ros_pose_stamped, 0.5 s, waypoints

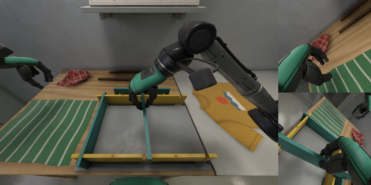R 385 -16 948, 1 -7 -100, 0 100 -7, 5, tips 15 37 124, 24 56 126, 6 58 125, -10 43 56, -22 42 51. L 501 405 950, 0 0 -100, -100 1 0, 30, tips 15 -24 125, 24 -69 125, 6 -69 126, -10 -40 66, -21 -39 59. Base. Head 0 31. Camera 193 0 1200, 70 0 -71, 0 -100 0
right_pose: {position: {x: 0.3852, y: -0.0156, z: 0.9475}, orientation: {x: 0.001, y: 0.999, z: -0.036, w: 0.007}}
right_gripper: {position: 0.0047}
right_thumb: {thumb_x: 0.0152, thumb_y: 0.0375, thumb_z: 0.1243}
right_index: {index_x: 0.0244, index_y: 0.0565, index_z: 0.1259}
right_middle: {middle_x: 0.0061, middle_y: 0.0578, middle_z: 0.1248}
right_ring: {ring_x: -0.0104, ring_y: 0.0429, ring_z: 0.0557}
right_little: {little_x: -0.0221, little_y: 0.0421, little_z: 0.0511}
left_pose: {position: {x: 0.5008, y: 0.4051, z: 0.9504}, orientation: {x: 0.704, y: -0.710, z: 0.000, w: 0.003}}
left_gripper: {position: 0.0297}
left_thumb: {thumb_x: 0.0147, thumb_y: -0.0244, thumb_z: 0.1248}
left_index: {index_x: 0.0237, index_y: -0.0691, index_z: 0.1250}
left_middle: {middle_x: 0.0059, middle_y: -0.0692, middle_z: 0.1256}
left_ring: {ring_x: -0.0097, ring_y: -0.0400, ring_z: 0.0659}
left_little: {little_x: -0.0213, little_y: -0.0394, little_z: 0.0594}
base: {forward: 0.0000, left: 0.0000, turn_left: 0.000}
head: {pan: 0.001, tilt: 0.549}

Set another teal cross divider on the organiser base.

right_pose: {position: {x: 0.3835, y: -0.0159, z: 0.9335}, orientation: {x: -0.003, y: 0.999, z: -0.039, w: 0.004}}
right_gripper: {position: 0.0000}
right_thumb: {thumb_x: 0.0187, thumb_y: 0.0574, thumb_z: 0.1163}
right_index: {index_x: 0.0218, index_y: 0.0452, index_z: 0.1217}
right_middle: {middle_x: 0.0055, middle_y: 0.0489, middle_z: 0.1207}
right_ring: {ring_x: -0.0106, ring_y: 0.0432, ring_z: 0.0554}
right_little: {little_x: -0.0214, little_y: 0.0412, little_z: 0.0509}
left_pose: {position: {x: 0.5009, y: 0.4050, z: 0.9504}, orientation: {x: 0.704, y: -0.710, z: 0.000, w: 0.003}}
left_gripper: {position: 0.0296}
left_thumb: {thumb_x: 0.0147, thumb_y: -0.0237, thumb_z: 0.1248}
left_ring: {ring_x: -0.0098, ring_y: -0.0399, ring_z: 0.0658}
left_little: {little_x: -0.0211, little_y: -0.0395, little_z: 0.0594}
base: {forward: -0.0001, left: 0.0000, turn_left: 0.000}
head: {pan: 0.000, tilt: 0.547}
